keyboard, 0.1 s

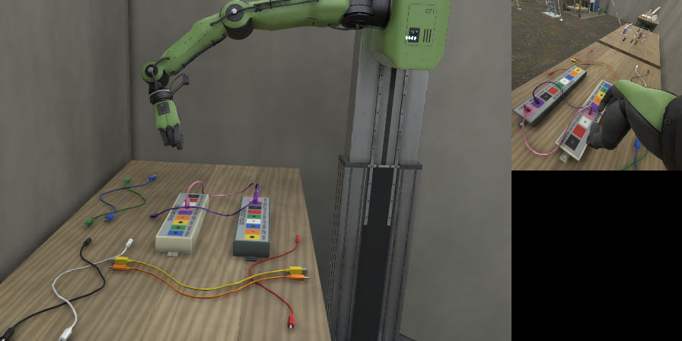R -199 343 1434, 29 94 18, 14 15 -98, 14, tips 18 26 106, 17 68 108, 6 43 74, -10 40 66. Base. Camera 543, 1 27 96, 100 -4 0

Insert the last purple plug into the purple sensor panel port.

> w1 B 21 0 -1.2
